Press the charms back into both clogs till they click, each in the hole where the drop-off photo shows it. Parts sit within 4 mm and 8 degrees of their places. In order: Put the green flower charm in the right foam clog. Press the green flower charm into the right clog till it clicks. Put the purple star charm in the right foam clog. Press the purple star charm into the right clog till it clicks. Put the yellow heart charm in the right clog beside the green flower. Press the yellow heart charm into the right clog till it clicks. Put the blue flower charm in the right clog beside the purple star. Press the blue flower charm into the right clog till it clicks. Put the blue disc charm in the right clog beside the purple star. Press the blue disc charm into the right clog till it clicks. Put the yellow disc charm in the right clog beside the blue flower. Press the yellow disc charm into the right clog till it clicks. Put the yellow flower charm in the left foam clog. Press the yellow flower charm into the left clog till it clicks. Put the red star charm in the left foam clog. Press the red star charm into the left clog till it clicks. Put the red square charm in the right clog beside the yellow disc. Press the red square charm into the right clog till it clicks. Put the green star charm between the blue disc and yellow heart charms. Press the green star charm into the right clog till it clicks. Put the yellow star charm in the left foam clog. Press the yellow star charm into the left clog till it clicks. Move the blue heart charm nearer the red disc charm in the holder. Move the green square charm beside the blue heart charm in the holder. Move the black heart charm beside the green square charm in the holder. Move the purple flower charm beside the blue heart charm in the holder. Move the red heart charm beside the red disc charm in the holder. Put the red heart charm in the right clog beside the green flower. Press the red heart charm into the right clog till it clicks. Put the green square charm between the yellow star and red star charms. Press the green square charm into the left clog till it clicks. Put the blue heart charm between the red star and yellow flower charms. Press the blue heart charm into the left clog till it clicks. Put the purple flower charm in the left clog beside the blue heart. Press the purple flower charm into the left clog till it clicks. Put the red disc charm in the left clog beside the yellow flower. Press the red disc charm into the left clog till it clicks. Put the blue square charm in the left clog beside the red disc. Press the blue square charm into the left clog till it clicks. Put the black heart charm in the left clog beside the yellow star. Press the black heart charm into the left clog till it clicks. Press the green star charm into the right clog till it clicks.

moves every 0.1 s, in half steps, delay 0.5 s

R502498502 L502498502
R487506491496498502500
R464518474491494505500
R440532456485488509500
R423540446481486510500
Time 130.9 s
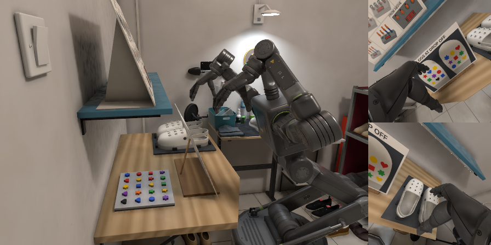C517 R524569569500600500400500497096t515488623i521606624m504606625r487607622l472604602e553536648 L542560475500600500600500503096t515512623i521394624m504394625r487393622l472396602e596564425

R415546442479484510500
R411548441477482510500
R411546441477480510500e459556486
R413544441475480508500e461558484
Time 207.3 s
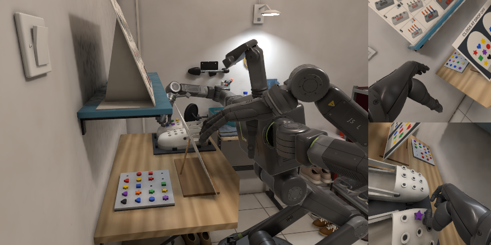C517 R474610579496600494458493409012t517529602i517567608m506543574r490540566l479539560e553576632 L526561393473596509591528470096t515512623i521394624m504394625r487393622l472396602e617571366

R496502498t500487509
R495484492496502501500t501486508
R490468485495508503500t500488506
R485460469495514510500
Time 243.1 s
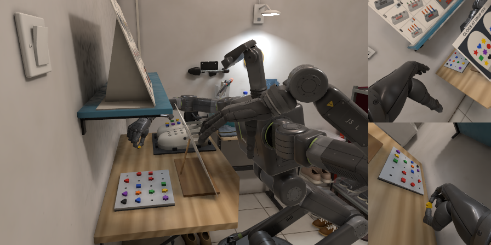C517 R449611516472593477474470408007t517531607i518561608m507544566r490541560l479541554e510583613 L525562393474596509591528470096t515512623i521394624m504394625r487393622l472396602e617572366

R563478595521506491500
R559484593525504486500
R550490584525502484500
R543496572522500483500
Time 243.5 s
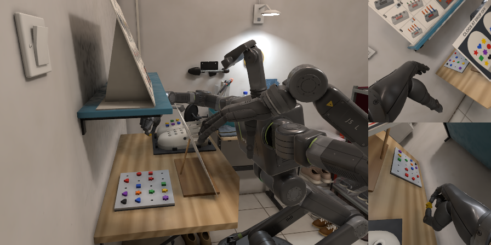C517 R460604537467592481468470410007t517531607i518561608m507544566r490541560l479541554e531579626 L525562393474596509591528470096t515512623i521394624m504394625r487393622l472396602e617572366

R531504554517498486500
R521508539512500490500
R510508519
R503504508503500498500
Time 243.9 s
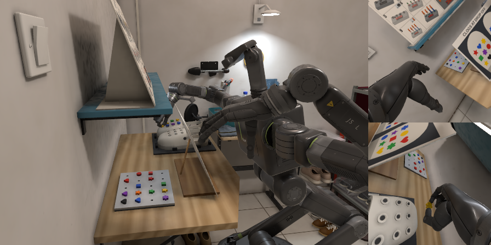C517 R472601556473596497463486408007t517531607i518561608m507544566r490541560l479541554e547576631 L526562393474596509591528470096t515512623i521394624m504394625r487393622l472396602e617572366

R500500500
hold
hold
hold
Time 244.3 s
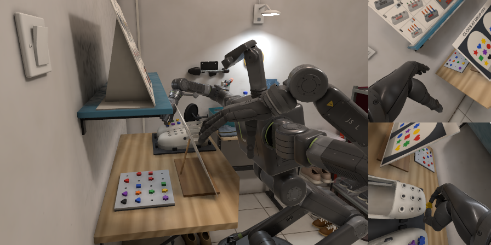C517 R478602564480598505463497407007t517531607i518561608m507544566r490541560l479541554e552575632 L525562393474596509591528470096t515512623i521394624m504394625r487393622l472396602e617572366

hold
R499500498
hold
R499500498
hold
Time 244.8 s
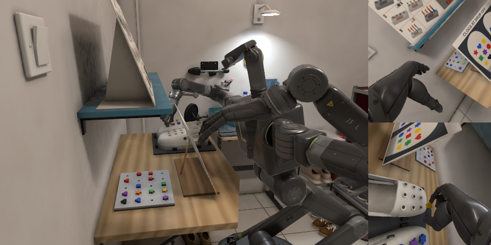C517 R478602564480598506463498407007t517531607i518561608m507544566r490541560l479541554e551575632 L525562393474596509591528470096t515512623i521394624m504394625r487393622l472396602e617572366

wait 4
R498520501502506499500
R497538502502510499500
R499538503499508498500
R501524502500504500500
R500516500
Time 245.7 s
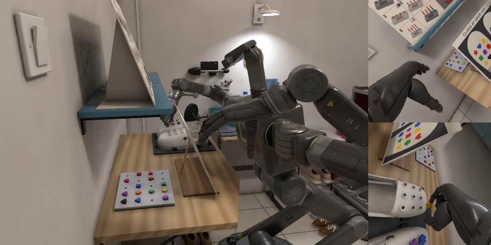C517 R477602564480598506463498407007t517531607i518561608m507544566r490541560l479541554e551575632 L525562393474596509591528470096t515512623i521394624m504394625r487393622l472396602e617572366

R500510500
R500506500
hold
R500500500
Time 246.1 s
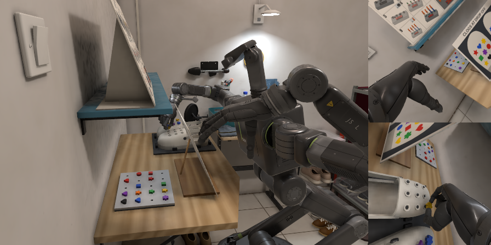C517 R477609565481598507459498409007t517531607i518561608m507544566r490541560l479541554e552575632 L525562393474596509591528470096t515512623i521394624m504394625r487393622l472396602e617572366

hold
hold
R500502500t500501500i500497499
R500506500t500501500i500499500
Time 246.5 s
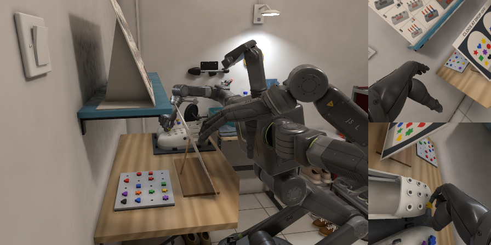C517 R477610565481598507458499409007t517531607i518561608m507544566r490541560l479541554e553574632 L526562393474596509591528470096t515512623i521394624m504394625r487393622l472396602e617572366

Rt500499500i500501500
R498500501499500498500t500498500i500502500
R498484501492500491500t500497500i500503500
R496470498485500481500t500496500i500503500
R494472480482498476500i500505500m500499503r500500502l500500502
R491484465482498476500m500499505r500500503l500498503
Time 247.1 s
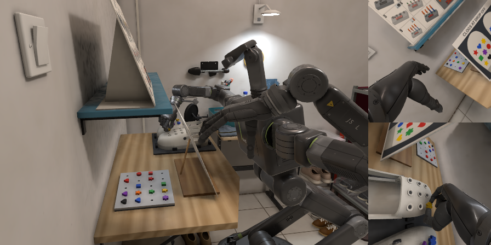C517 R477611565480598507459499409007t517531607i518561608m507544566r490541560l479541554e553574632 L526562393474596509591528470096t515512623i521394624m504394625r487393622l472396602e617572366

R493498471i499502500m500500506r500500503
R497504488494500494500m500500504l501498503
R499506498m500500503r500500502l500500502
R501508502r500500502l500500502
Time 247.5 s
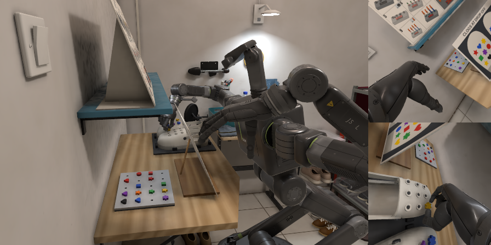C517 R477608564489599501458496409012t517527607i518565608m507544566r490541560l479541554e549575631 L526562393474596509591528470096t515512623i521394624m504394625r487393622l472396602e617572366

R501510502r500500502
R501516502
R500530500r500499501
R500544500r500499501
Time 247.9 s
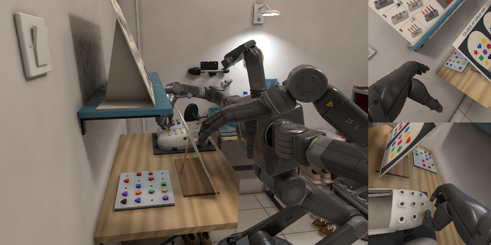C517 R476607559498600494459493409014t517526607i517568608m507544573r490541563l479539558e545576631 L525562393474596509591528470096t515512623i521394624m504394625r487393622l472396602e617572366

R499542498
Rt500497504
Rt501496506
Rt501495507
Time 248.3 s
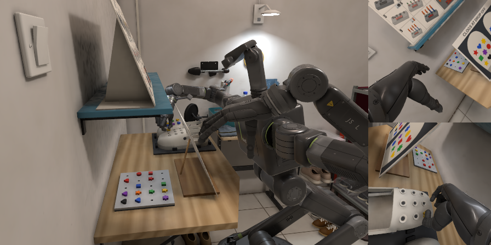C517 R477609559497600493459493409014t517527606i517568608m507543574r490541565l478539559e546576631 L526562393473596509591528470096t515512623i521394624m504394625r487393622l472396602e617571366

R497536495
R497524495t501492509i500502500
R497502495t500491510
R497484492496496501500t501491510
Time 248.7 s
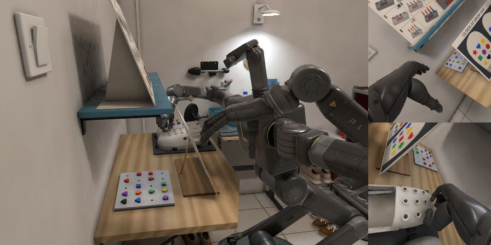C517 R477610560497600495458494409011t516529601i517568608m507543574r490540566l478539559e546576631 L526562393473596509591528470096t515512623i521394624m504394625r487393622l472396602e617571366

R500472486491494504500t501492507
R503466472484490508500t500494504
R504468455476484511500t500501499
R502478437473478513500t499505496
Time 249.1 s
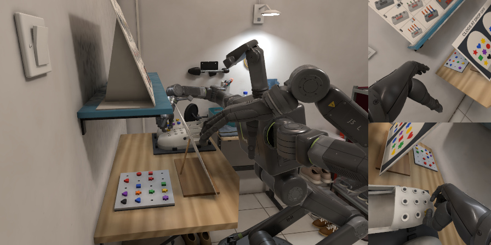C517 R477610560497600495458494409013t517528602i517568608m507543574r490540566l478539559e545576631 L526562393473596509591528470096t515512623i521394624m504394625r487393622l472396602e617571366

R498492425472474511500t499505495
R492502412475470509500
R487510401482468505500e418516473
R482518392488466500500t500501499
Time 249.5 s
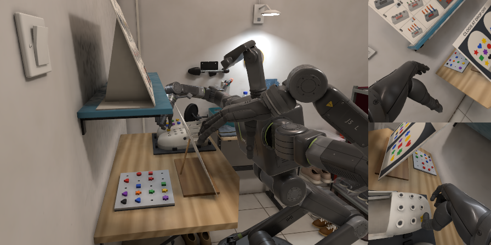C517 R476605556495599490462489408023t518519612i517569608m507543574r490540566l478539559e544576630 L525562393474596509591528470096t515512623i521394624m504394625r487393622l472396602e617572366

R477522388497464499500
R477526393504462499500
R478526397510462501500e382516412
R481524405513464501500e396506408
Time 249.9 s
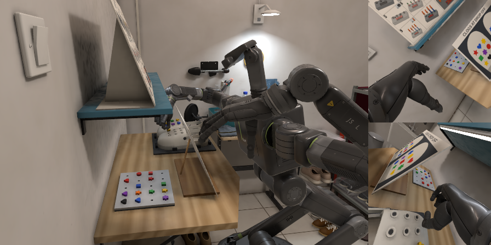C517 R476603541491595471480470407018t517524607i517569608m507543574r490540566l478539559e538578629 L526561393473596509591528470096t515512623i521394624m504394625r487393622l472396602e617572366

R484524410516466502500
R489522414517466503500
R491522417518466505500
R494520422516466506500
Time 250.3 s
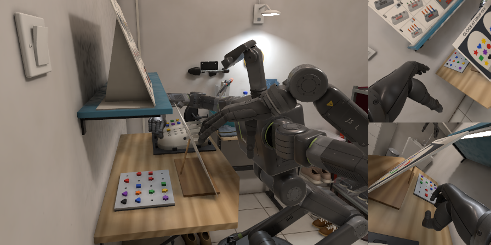C517 R472608516501595468507468406017t517525606i517569608m507543574r490540566l478539559e509583613 L525562393474596508591528470096t515512623i521394624m504394625r487393622l472396602e617572366

R495520427514466507500e451490396
R496520428514466507500e460488395
R500520431513466508500e467490395
R500520435510466508500e475496399
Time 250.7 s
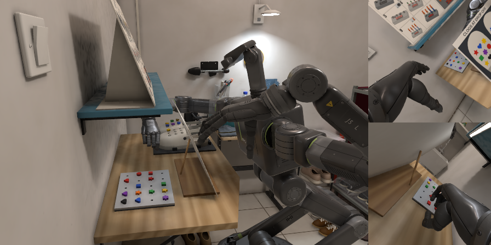C517 R469612500506597478527477407017t517525606i517569608m507543574r490540566l478539559e496584597 L525562393474596509591528470096t515512623i521394624m504394625r487393622l472396602e617572366

R500520445510472508500
R500520457507478507500
R502524470503484505500
R502520484502490503500
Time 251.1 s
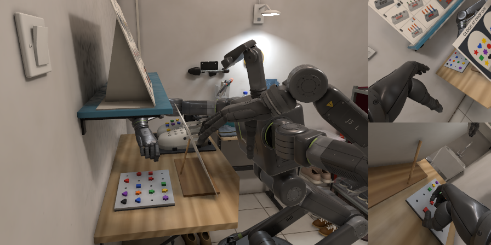C517 R467617485506599490550488414017t517525606i517569608m507543574r490540566l478539559e485582576 L525562393474596509591528470096t515512623i521394624m504394625r487393622l472396602e617571366

hold
hold
R501498502
hold
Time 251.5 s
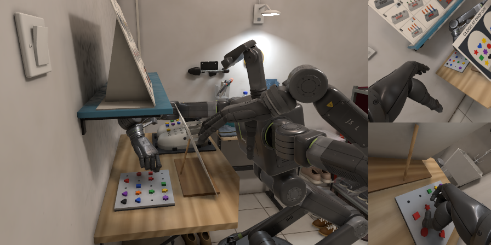C517 R467622473502600499568498427017t517525606i517569608m507543574r490540566l478539559e481582556 L525562393474596509591528470096t515512623i521394624m504394625r487393622l472396602e617572366

hold
L501498502
R504498502
hold
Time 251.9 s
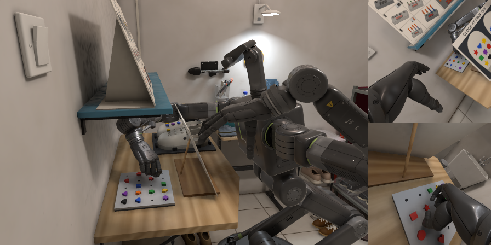C517 R467624471501600499570499429017t517525606i517569608m507543574r490540566l478539559e481582555 L525562393474596509591528470096t515512623i521394624m504394625r487393622l472396602e617572366

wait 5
R502514503t501504501i501495500
R502530503497498499500
R502530503t501504500i501495500
R501516502i500495500
Rt500502500i500495500
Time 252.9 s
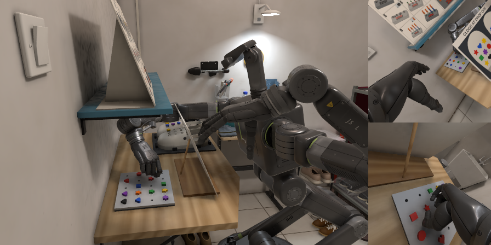C517 R467624471501600499570499429017t517525606i517569608m507543574r490540566l478539559e481583555 L525562393474596509591528470096t515512623i521394624m504394625r487393622l472396602e617572366

Rt500502500i500495500
Rt500503500i500497500
Rt500503500i500500499
Rt500504500
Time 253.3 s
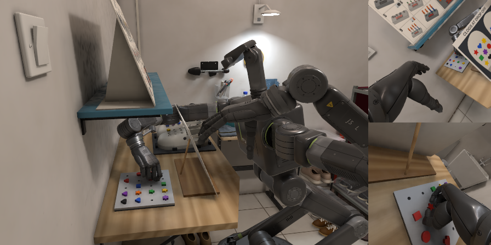C517 R467630471502600498571498429009t518529606i518563608m507543574r490540566l478539559e481586555 L525562393474596509591528470096t515512623i521394624m504394625r487393622l472396602e617572366

hold
Rt500503500
Rt500503500
hold
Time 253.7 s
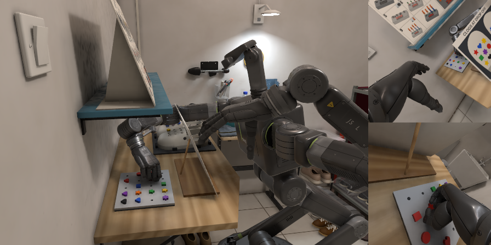C517 R467629471501600498571498429005t518532607i518561608m507543574r490540566l478539559e481586555 L525562393474596509591528470096t515512623i521394624m504394625r487393622l472396602e617572366

Rt500499499i500499500
Rt500500498i500497499m500500497r500500498l501501498
Rr500500497
R501490502t500501500m500500497l501500497
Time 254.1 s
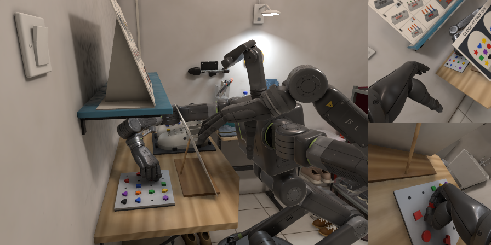C517 R467630471501600498571498429003t518535606i518561607m507543574r490540566l478539559e481586555 L525562393474596509591528470096t515512623i521394624m504394625r487393622l472396602e617572366

R501480504500502500500i500499500m500500497r500500497l500500498
R500466512500504500500t500502500e499478510
R500458522499508498500m500500498r500501498l500501499
R499458542495518496500
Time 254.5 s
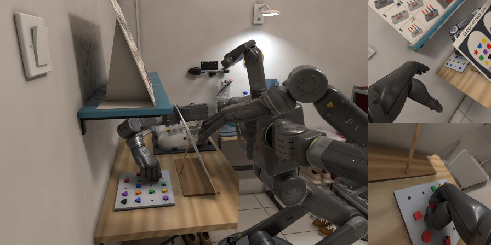C517 R467630471501600498571498429002t517534605i518560607m507544572r490540564l479540558e481586555 L525562393474596509591528470096t515512623i521394624m504394625r487393622l472396602e617572366

R498468559492528496500i500498499
R496478574491534494500
R498484578491536494500e528502604
R499486579491538494500e536500606
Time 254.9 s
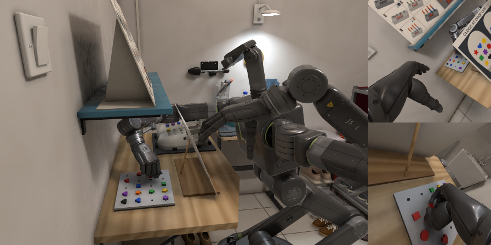C517 R467625472502600498569498428002t517535606i518560607m507544569r490540562l479540556e481584556 L525562393474596509591528470096t515512623i521394624m504394625r487393622l472396602e617572366

R499486579489538495500e544502603
R501484578491538497500e550502599
R504486576491538497500e556500592
R507484569492536498500e558496584
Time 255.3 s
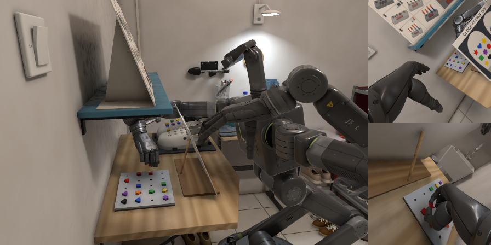C517 R466619486504600492551491414002t517535606i518559607m507544568r490541561l479540555e485583576 L525562393474596509591528470096t515512623i521394624m504394625r487393622l472396602e617571366

R510484566493538500500
R512484562496538501500
R512484559497538502500
R516482557499538503500
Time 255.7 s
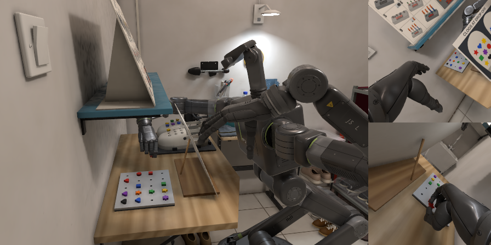C517 R466617501504599484526484405002t517535606i518559607m507544568r490541561l479540555e495583596 L525562393474596509591528470096t515512623i521394624m504394625r487393622l472396602e617571366

R518482553499538503500t501502499m500500499r499501499l500500499
R517480548501538502500
R516482547503540501500m500501498r500501498
R514482546504540499500
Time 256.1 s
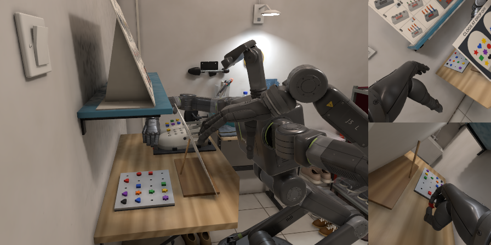C517 R468614513498598480500480402002t517535606i518559607m507544568r490541561l479540555e507581611 L525562393474596509591528470096t515512623i521394624m504394625r487393622l472396602e617572366

R512480547505538497500t500502499
R509480547507536493500
R506478546509536492500
R505478544508538490500
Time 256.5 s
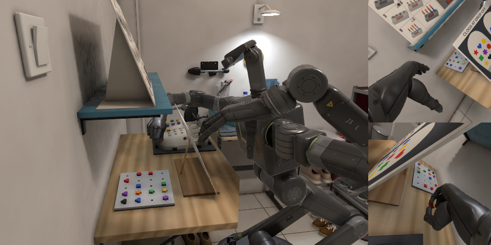C517 R471611522492598481478480405001t518535606i518559607m507544567r490542560l478540554e517579619 L525562393474596509591528470096t515512623i521394624m504394625r487393622l472396602e617572366

R507480543508538490500
R512482540508538490500
R515482538506538491500
R520486535506538494500
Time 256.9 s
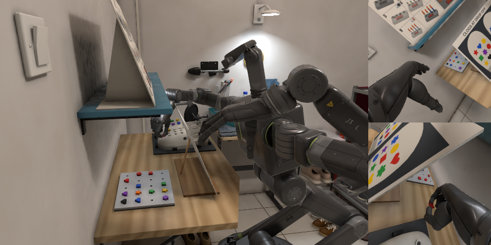C517 R473607533491599489450486415002t518535606i518559607m507545566r490542559l478540554e528577625 L525562393474596509591528470096t515512623i521394624m504394625r487393622l472396602e617572366

R521488532504536495500
R522490526503532498500
R520494523503528498500
R514500517503522498500
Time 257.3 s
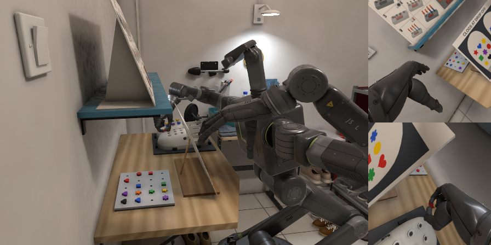C517 R475603540495600495431493428002t518535606i518559607m507545566r490542559l478540554e531576626 L525562393474596509591528470096t515512623i521394624m504394625r487393622l472396602e617572366

R510506512501516497500
hold
hold
R500500500502500499500
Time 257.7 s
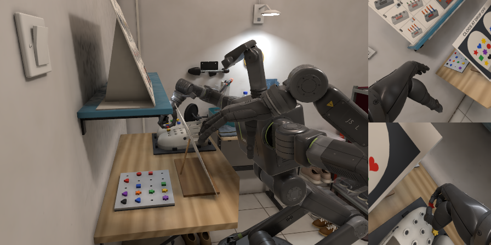C517 R479601547497600498414497449002t518535606i518559607m507545566r490542559l478540554e536575628 L525562393474596509591528470096t515512623i521394624m504394625r487393622l472396602e617572366

hold
hold
hold
hold
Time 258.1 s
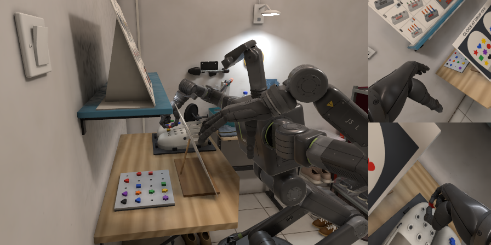C517 R481602549498600499411498455002t518535606i518559607m507545566r490542559l478540554e537576629 L525562393474596509591528470096t515512623i521394624m504394625r487393622l472396602e617572366

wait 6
R497520499498502501500
R497540499498504501500
R498540501
R498526501500502500500
R500514500
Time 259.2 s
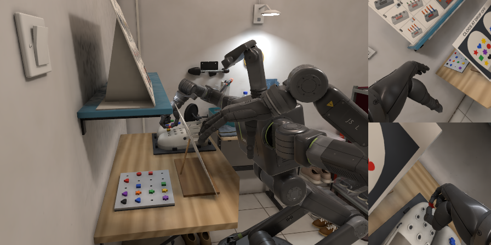C517 R481602549498600499411498455002t518535606i518559607m507545566r490542559l478540554e537575628 L525562393474596509591528470096t515512623i521394624m504394625r487393622l472396602e617572366

R500510500
R500506500
hold
hold
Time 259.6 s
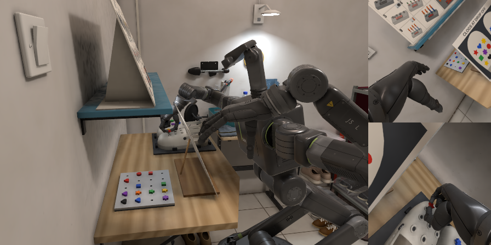C517 R480609548498600499410498457002t518535606i518559607m507545566r490542559l478540554e538576629 L525562393474596509591528470096t515512623i521394624m504394625r487393622l472396602e617572366

R501504502t500501500
Ri500499500
R500504500t500499500i500501500
R500500500500498500500t500498500
